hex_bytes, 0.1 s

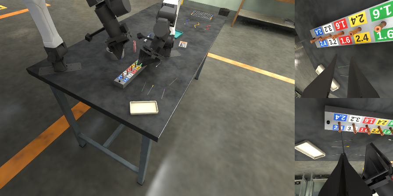R -96 377 600, 46 88 -7, 13 1 99, 1. L 1 446 658, -41 82 -40, 75 55 36, 24. Camera 1317, 6 72 69, 100 -8 0

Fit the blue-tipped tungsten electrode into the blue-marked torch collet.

8048048137F87FA7FCFFF800800800800800800AD9
